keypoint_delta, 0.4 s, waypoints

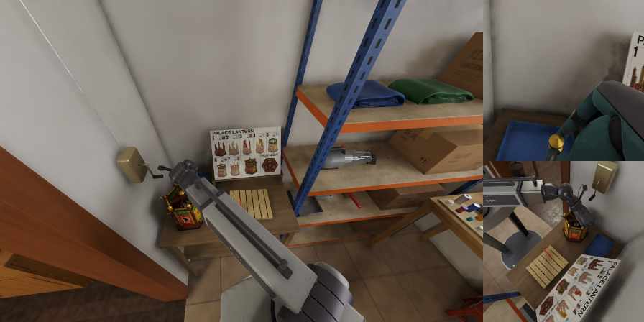R -298 634 556, -38 91 17, 22 -9 97, 0, tips 17 34 122, 16 59 122, 7 32 70, -8 29 64, -17 31 56. Base. Camera 880, 0 70 72, 100 0 0

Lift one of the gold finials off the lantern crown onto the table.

R549543561525508454524515454t501507498i501493498m500500500r500499499l500500501 B500500500
